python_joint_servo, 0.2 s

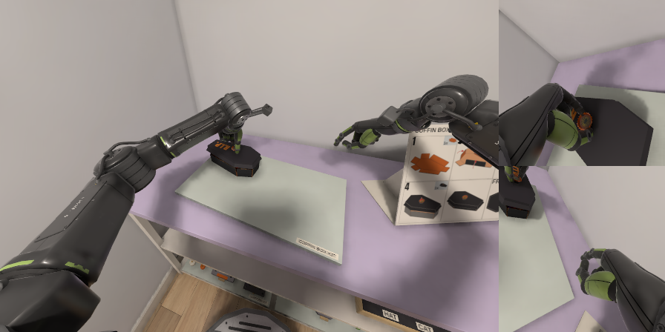R joints 91 56 -71 98 -98 75 -162, 541 -243 182, 0 0 -100, 91 42 0, 0, tips 33 78 95, 29 110 121, 5 41 64, -10 38 59, -22 37 54. L joints 82 22 -68 78 42 -97 74, 625 137 111, 0 -2 -100, -88 -47 1, 14, tips 15 -26 124, 16 -64 125, 6 -45 63, -10 -43 56, -22 -41 51. Torso joints 288. Base. Head 8 41. Camera 106 10 484, 74 10 -66, 14 -99 0
right.servo_j([1.597, 0.972, -1.238, 1.705, -1.707, 1.301, -2.834])
right.gripper.move(0.000)
right.move_thumb(0.033, 0.078, 0.095)
right.move_index(0.029, 0.110, 0.121)
right.move_middle(0.005, 0.041, 0.064)
right.move_ring(-0.010, 0.038, 0.059)
right.move_little(-0.022, 0.037, 0.054)
left.servo_j([1.425, 0.381, -1.192, 1.366, 0.731, -1.699, 1.288])
left.gripper.move(0.014)
left.move_thumb(0.015, -0.026, 0.124)
left.move_index(0.016, -0.064, 0.125)
left.move_middle(0.006, -0.045, 0.063)
left.move_ring(-0.010, -0.043, 0.056)
left.move_little(-0.022, -0.041, 0.051)
torso.move(0.288)
base.move(0.000, 0.000, 0.000)
head.move(0.138, 0.719)

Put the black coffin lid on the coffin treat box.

right.move_index(0.029, 0.109, 0.122)
right.move_middle(0.005, 0.040, 0.064)
right.move_ring(-0.010, 0.037, 0.059)
right.move_little(-0.022, 0.037, 0.055)
left.servo_j([1.390, 0.405, -1.180, 1.401, 0.707, -1.659, 1.338])
left.gripper.move(0.000)
left.move_thumb(0.017, -0.038, 0.121)
left.move_index(0.017, -0.052, 0.122)
left.move_ring(-0.010, -0.044, 0.055)
left.move_little(-0.021, -0.040, 0.052)
